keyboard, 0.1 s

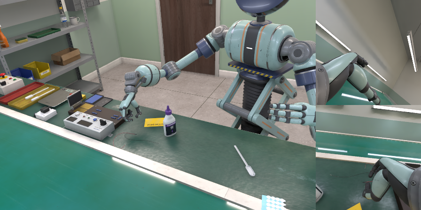R -177 676 1053, 32 89 -32, -70 1 -71, 9, tips 18 30 106, 18 64 108, 6 43 74, -10 40 67. L 326 445 704, -88 2 47, 43 43 79, 96, tips 15 12 123, 21 -106 124, 4 -106 125, -13 -107 122. Camera 1488, -5 50 87, 100 10 0

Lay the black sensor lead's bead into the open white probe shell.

R> d3 f10 s6
